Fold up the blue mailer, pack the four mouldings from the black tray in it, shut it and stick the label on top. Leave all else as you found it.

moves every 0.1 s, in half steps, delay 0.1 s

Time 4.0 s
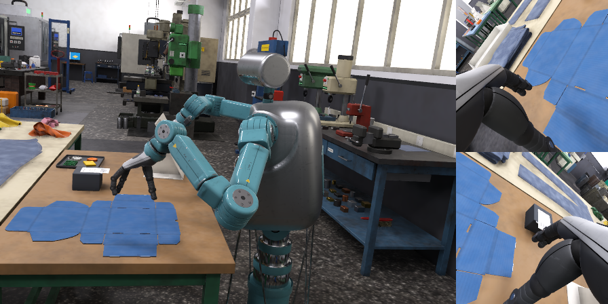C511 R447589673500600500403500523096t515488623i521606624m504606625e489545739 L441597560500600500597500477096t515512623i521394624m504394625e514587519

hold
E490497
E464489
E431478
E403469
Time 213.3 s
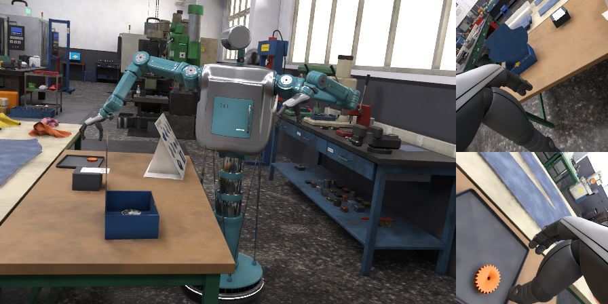C511 R333609812495598517401497490068t515506624i521589625m504589625e388507847 L570555705500600500589500545096t515512623i521396625m504394625e644526760

hold
R502536502
R503572505
R503584505
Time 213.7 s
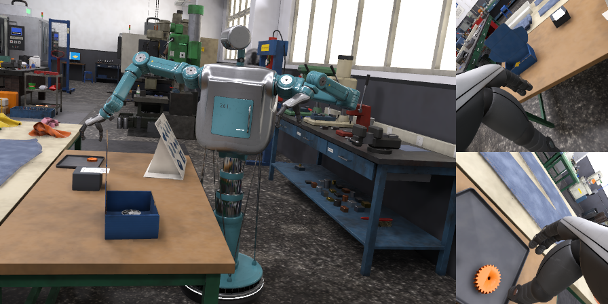C511 R333611813495598517401497490068t515506624i521589625m504589625e388509846 L570555705500600500589500545096t515512623i521396625m504394625e644526760

R502576502
R502570500
R500562500
R500550502
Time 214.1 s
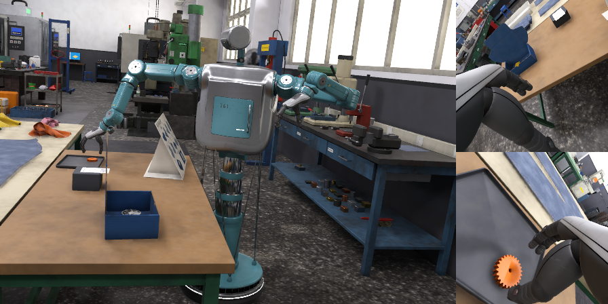C511 R334628813495599517401497490068t515505624i521589625m504589625e384520838 L570555705500600500589500545096t515512623i521396625m504394625e644526760

R500536500
R502518500
R500506500
hold
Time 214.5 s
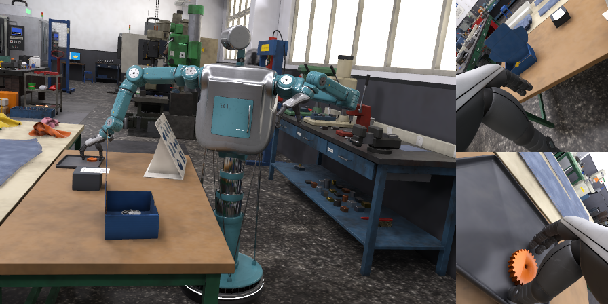C511 R334636813495599517401497490068t515505624i521589625m504589625e384525834 L570555705500600500589500545096t515512623i521396625m504394625e644526760

Rt500504500i500496500m500497500
Rt500510500i500491500m500492500
Rt500514500i500487500m500488500
Ri500488500m500488500
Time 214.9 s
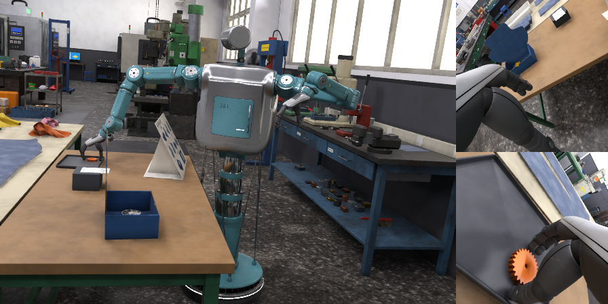C511 R334636813496599516400497490064t515506624i521585625m504586625e384525834 L570555705500600500589500545096t515512623i521396625m504394625e644526760

R498502502t500513500i500495500m500495500
Rt501505500i500501500m500495500
Rt501507500i500497500m500499500
Rt501513499i500491499m500497499
Rt502520497i499488498m500496498
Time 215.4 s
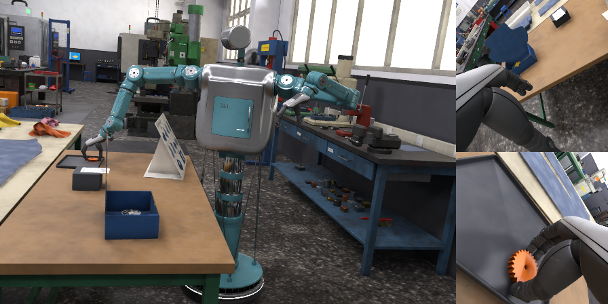C511 R334636813496599516400497490049t515511624i521576625m504575625e384525834 L570555705500600500589500545096t515512623i521396625m504394625e644526760

hold
Rt502522497i499488498m500495499
Rm500494499
hold
R496498501
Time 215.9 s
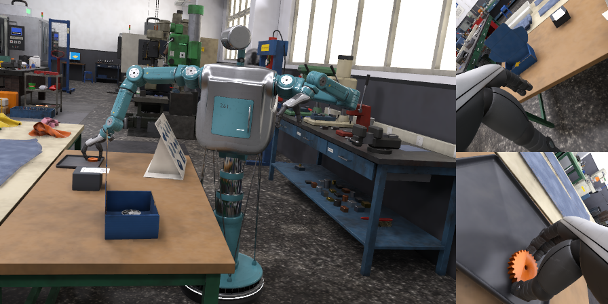C511 R334636813496599516401497490046t515512624i521574625m504574625e384525834 L570555705500600500589500545096t515512623i521396625m504394625e644526760

R498476502
R498448500
R500420500
R500406500
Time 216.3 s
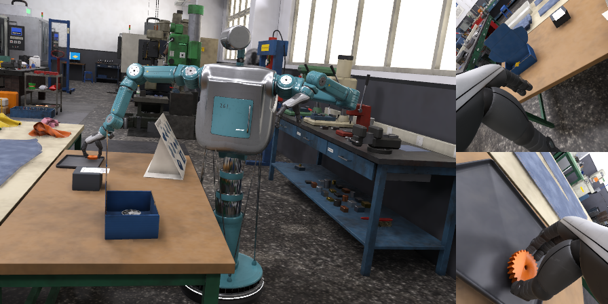C511 R334631813495598517401497490046t515513624i521574626m504574625e384521837 L570555705500600500589500545096t515512623i521396625m504394625e644526760

R500400500
R500408500
R500442500
R500480500
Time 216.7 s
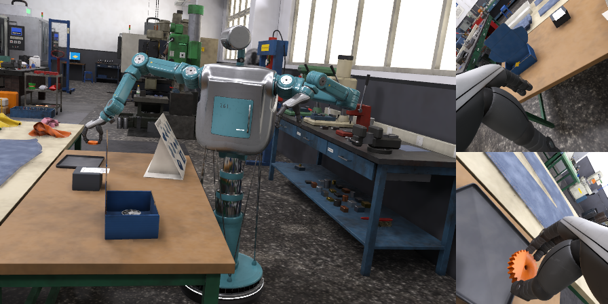C511 R334610813495598517401496490046t515513624i521574626m504574625e388508846 L570555705500600500589500545096t515512623i521396625m504394625e644526760

hold
hold
R500500500 B501500500
B505502500
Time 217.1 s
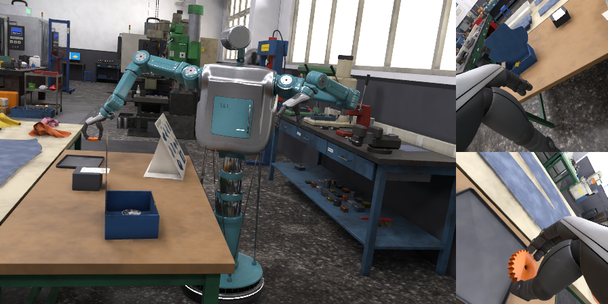C511 R334608813495598517401497490046t515513624i521574626m504574625e389506847 L570555705500600500589500545096t515512623i521396625m504394625e644526760

Rt500520497 B513506500
B523511500
B532515500
B540519500
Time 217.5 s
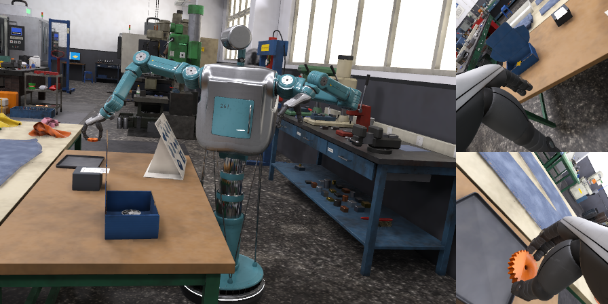C511 R335608808495599516401497490046t514513624i521574626m504574625e390506841 L571554700500600499589500545096t515512623i521396625m504394625e645526754

B547522501
B552525501
B556526500
B559527500
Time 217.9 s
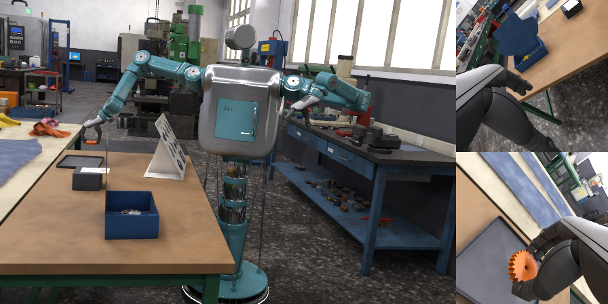C511 R340608786495599516401497490046t513513624i521574626m504574625e394506820 L576555678500600499589500545096t515512623i521396625m504394625e650526733

B560528501
B560528501
B558527500
B555526500
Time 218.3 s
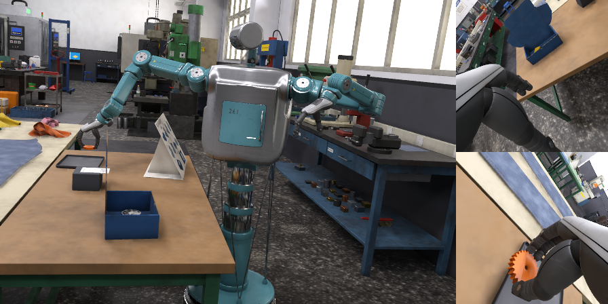C511 R346608757495598517401497490046t513513624i521574626m504574625e400506791 L582555650500600500589500545096t515512623i521396625m504394625e655526705

Rt503520497i500487497 B550524500
B544521501
B537517501
B529513500
